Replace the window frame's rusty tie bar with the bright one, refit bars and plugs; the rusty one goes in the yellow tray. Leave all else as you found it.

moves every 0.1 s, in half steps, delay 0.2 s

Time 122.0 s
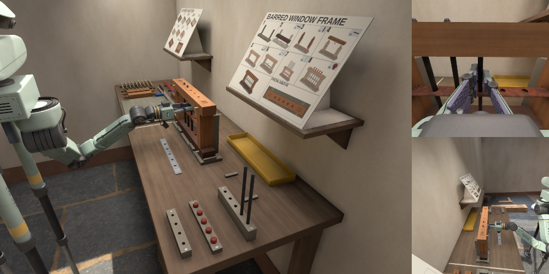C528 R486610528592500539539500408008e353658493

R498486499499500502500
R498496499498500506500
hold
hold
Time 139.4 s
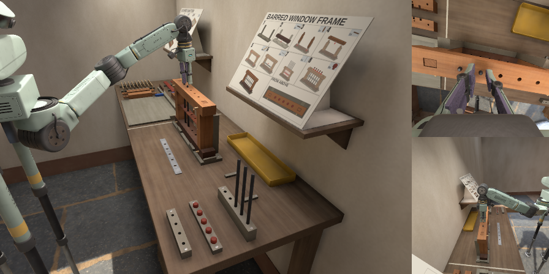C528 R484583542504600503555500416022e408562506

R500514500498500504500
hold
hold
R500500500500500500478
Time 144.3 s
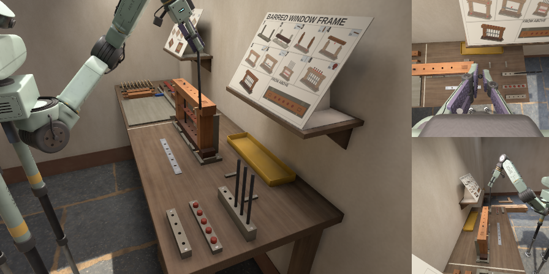C528 R500534460548586517532500405009e416542488

R522576416499498502500e532518490
R521578418499496502500
R520578420
R521580418500496500500
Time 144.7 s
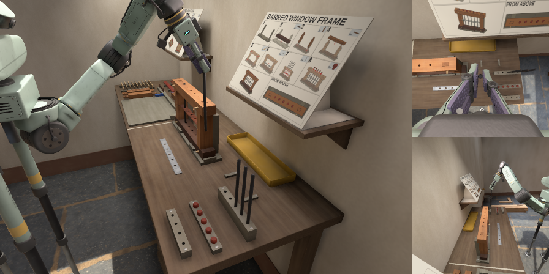C528 R505549442547587517534500406009e423545486

R522580420498496499500e540520476
R522580420498496499500e540518471
R522580420e542518466
R526578422500498500500e545520460
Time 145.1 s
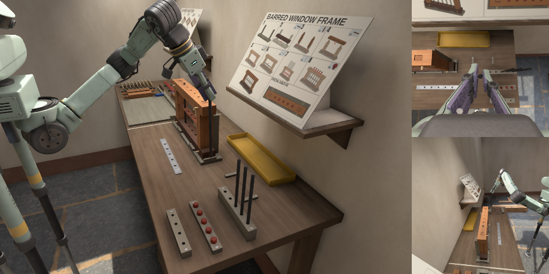C528 R509566425547586519537500407009e432550481

R540576434500496500500e545524460
R553568455
R557550478
R549532492
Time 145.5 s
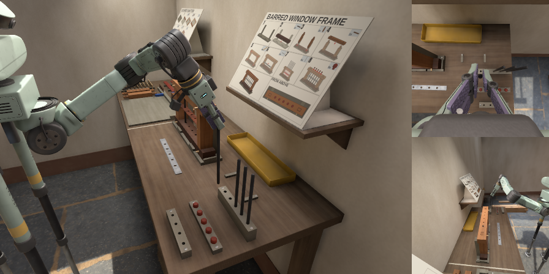C528 R517581412546586520539500408009e441554472

R528514501
R510502502
hold
hold
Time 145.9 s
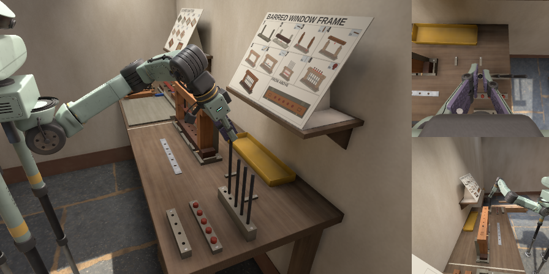C528 R524586411546586520539500408009e445558469

hold
R500500496
R501500492
R501502487
R500504489
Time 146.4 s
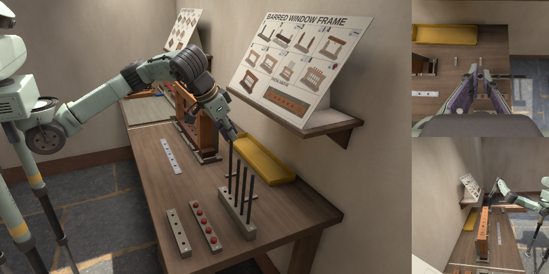C528 R524586410546586520539500408009e445558469

R500504489
R502502490
R501504492
R502506496
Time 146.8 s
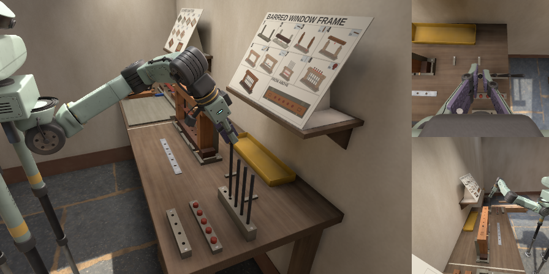C528 R524587408546586520539500408009e446558467

R500508500
R500508500
R500510500
R500510500e497498503
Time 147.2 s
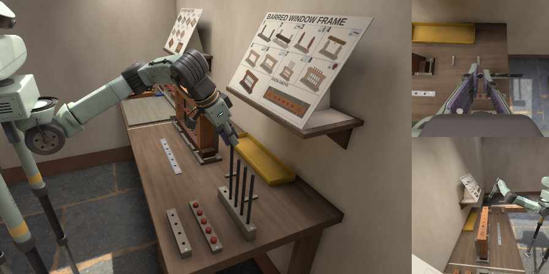C528 R524589407546586520539500408009e447559467

hold
hold
hold
hold
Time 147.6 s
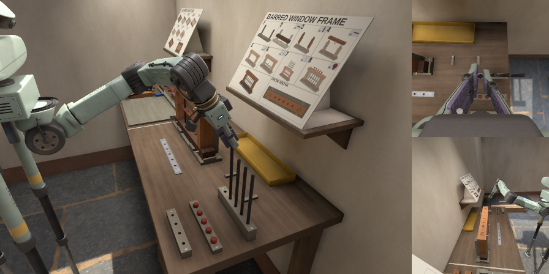C528 R524590407546586520539500408009e446559467

R500512500
R498524499
R499532502
R499528502
R500524500
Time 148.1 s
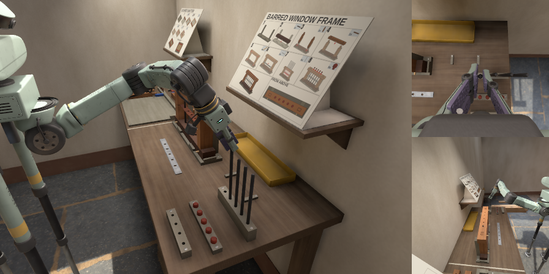C528 R524594407546586520539500408009e447561468

R501516498500500500513
R501508498
hold
hold
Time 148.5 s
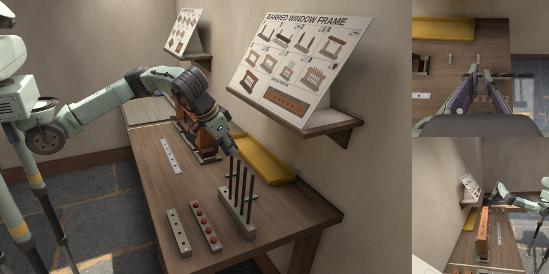C528 R525598407547586520539500408015e447563469

R500496500
R499478502
R495460507e492478499
R486452529499498502500e481474514
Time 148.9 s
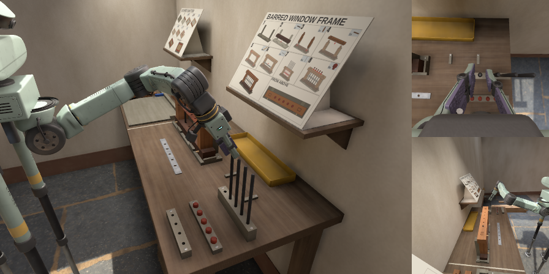C528 R524596407546586520539500408022e447562469

R476454553498496506500e468478535
R467460579498494506500
R460464592497492507500
R454466600497492507500e447492565
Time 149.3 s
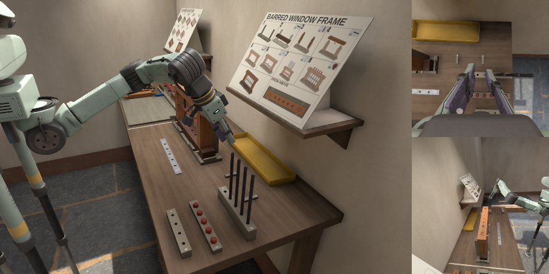C528 R520587417544588519541500409022e441558475

R453466602497492507500e442490562
R456466601497492507500e444494557
R456466601497492507500e444498552
R455470603496492509500e443500548
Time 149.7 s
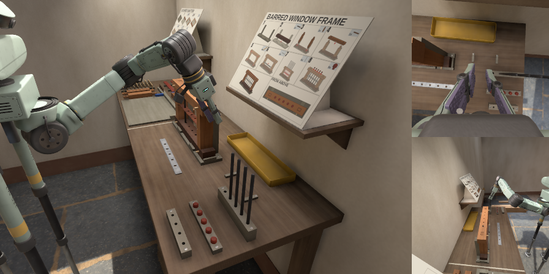C528 R511579437539590520546499411022e430556488

R456474605496492509500e444504546
R463480606496494509500e447508543
R463486610496494509500e448512541
R467494612496494509500e451514536
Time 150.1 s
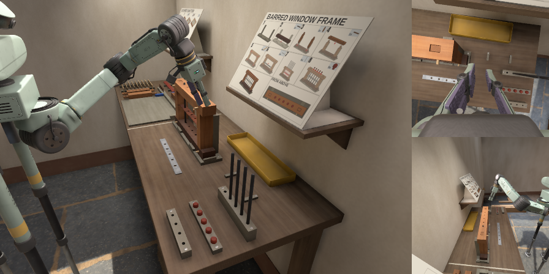C528 R502574459533593518550499413022e418557498

R469500611496494509500e454514533
R472506614496494509500e457518530
R474510610494496508500e461514525
R476514611494496510500e452496517
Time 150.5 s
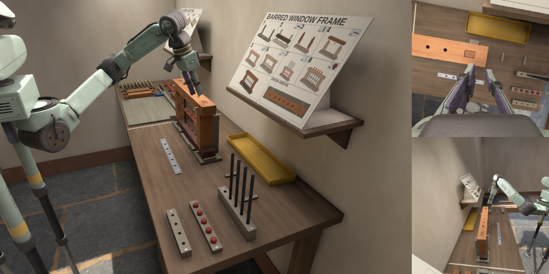C528 R495573482527595516553499415022e408561505

R476512611494496510500e456490512
R475510613496496509500e469498511
R476510611496496509500e483508510
R476514611496496509500e488508508
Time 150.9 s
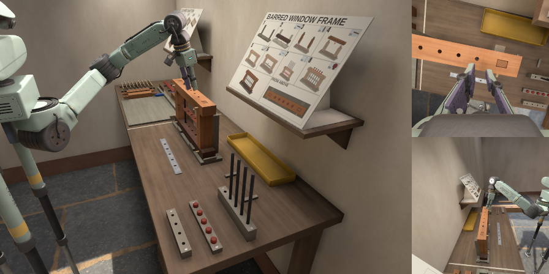C528 R490576505519597512555499417022e400561509

R474512610494496508500e496506505
R474512610494494508500e504504500
R475512613496494509500e518500494
R476512609496496509500e526496489
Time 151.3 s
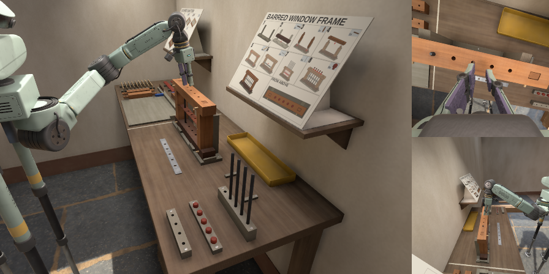C528 R485578528513599508558499419022e399562510

R479510604497496507500e535492484
R483508584498496506500
R489506558500498504500
R495502528
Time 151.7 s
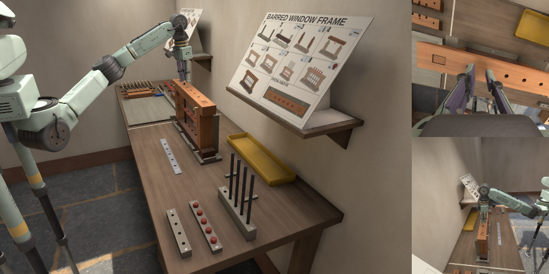C528 R480581550507600504560499420022e406561507

hold
R502500501502500501500
hold
hold
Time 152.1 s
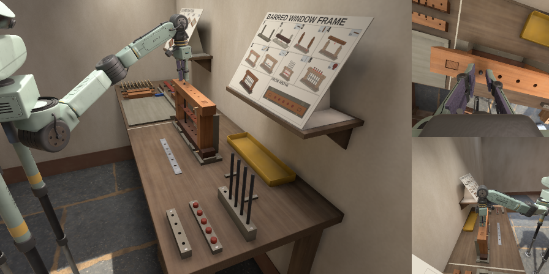C528 R479581553506600504560500420022e409561505

hold
hold
R500508500498500504500
R502518501496500505500
R502524501496500505500
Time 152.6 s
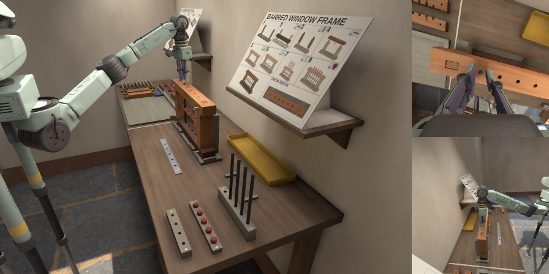C528 R479581553506600504560500420022e410561505

R502522501496500505500
hold
R501504498499500502500
hold
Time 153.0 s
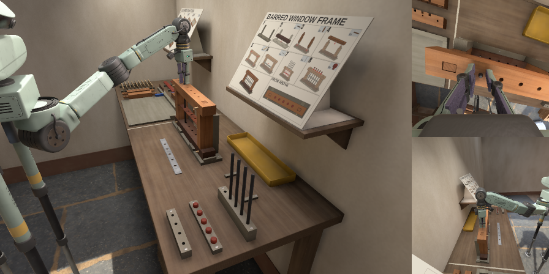C528 R479585553502600501560500420022e412563504

R500500500500500500478
hold
hold
R500500500
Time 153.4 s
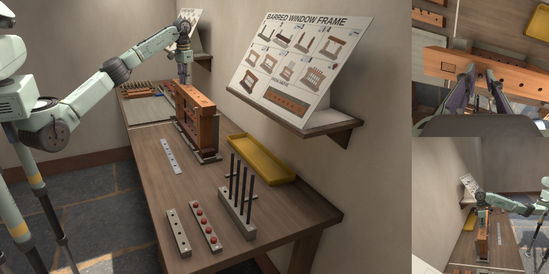C528 R479586553502600501560500420018e412563504

hold
hold
hold
hold
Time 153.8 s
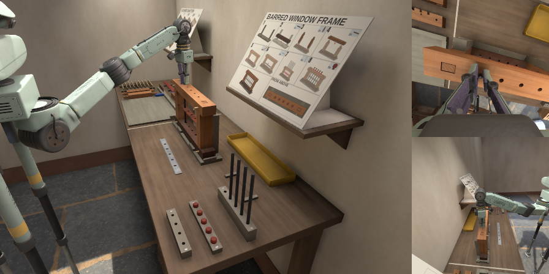C528 R480586553502600501560500420009e412563504

hold
hold
R500498500
R500494500501500498500
R500486500503500497500
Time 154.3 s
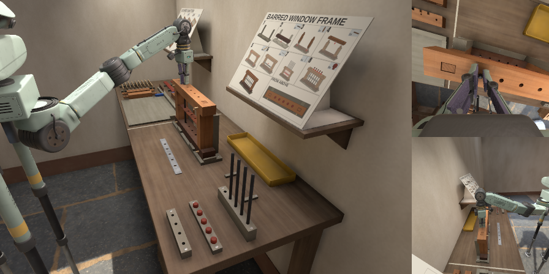C528 R480586553502600501560500420009e412563504

R500476500504500495500
R498464499506500490500
R498452499510500487500
R496442498513500484500
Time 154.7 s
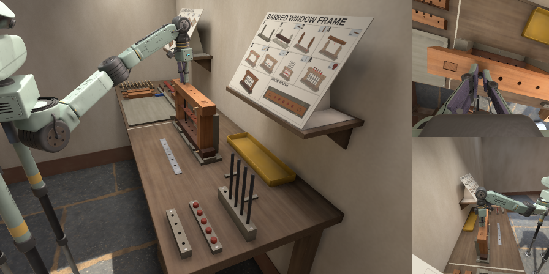C528 R479581553505600504560500420009e410561505

R499436497514500482500e459472505
R498434499514500482500
R496432498512500481500
R496430498512500481500
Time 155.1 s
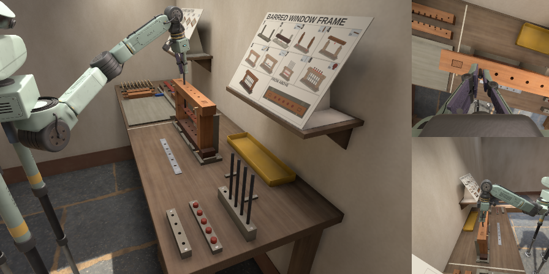C528 R479569553517598514560500420009e402556506

R497422497514500482500
R497418497514500482500
R499416497514500482500e478464485
R497420501513500484500
